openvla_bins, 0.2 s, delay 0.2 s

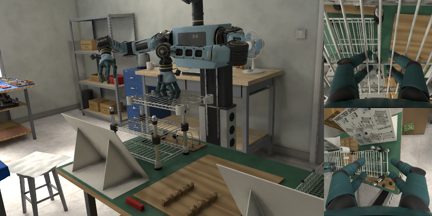R -285 -158 1605, 15 93 -33, -58 35 74, 53, tips 19 -35 131, 19 35 131, -19 35 131, -19 -35 131. L 29 -35 1370, 8 96 25, 72 12 -68, 30, tips 18 27 130, 19 -19 130, -19 -19 129, -19 27 130. Base. Camera 627, -7 -96 -26

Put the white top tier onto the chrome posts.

128 128 128 128 128 128 122 128 128 128 128 128 128 128 128 128 128 128 128 102 129 154 128 128 128 34 128 128 128 128 128 128 128 128 128 128 128 128 128 128 128
